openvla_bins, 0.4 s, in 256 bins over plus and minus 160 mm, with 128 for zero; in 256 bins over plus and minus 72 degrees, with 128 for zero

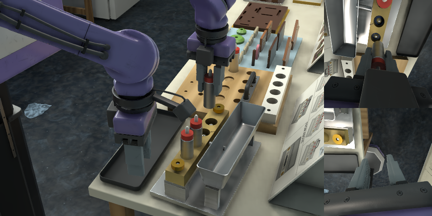R -40 93 797, 3 82 57, -22 57 -80, 37. L 110 -49 1021, 3 83 56, -89 -23 39, 27. Base. Camera 724, -3 -82 -57

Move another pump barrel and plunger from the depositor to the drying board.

128 128 128 128 128 128 100 150 99 195 127 126 127 0 128 128 128
